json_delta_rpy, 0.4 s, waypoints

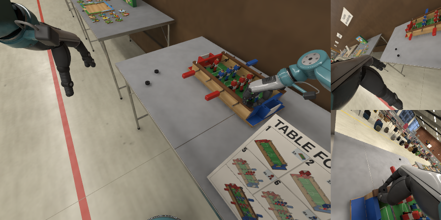R 597 -308 98, 1 0 -100, 23 97 0, 9, tips 15 29 124, 15 62 125, 6 44 72. L 448 244 319, -3 0 -100, -100 0 3, 96, tips 15 12 123, 21 -106 124, 4 -106 125. Base. Camera 161 6 554, 63 5 -77, 8 -100 0

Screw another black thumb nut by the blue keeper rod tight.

{"right": {"position": {"x": 1.2, "y": -0.8, "z": 0.2}, "rotation": {"roll": 0.7, "pitch": 0.2, "yaw": -18.4}, "grip": 0.00, "thumb": {"thumb_x": 2.8, "thumb_y": 25.2, "thumb_z": -9.6}, "index": {"index_x": 5.1, "index_y": -25.2, "index_z": -10.6}, "middle": {"middle_x": 0.1, "middle_y": 0.1, "middle_z": -4.7}}, "left": {"position": {"x": -0.1, "y": 0.0, "z": 0.1}}, "base": {"forward": 0.1, "left": 0.0, "turn_left": 0.0}}
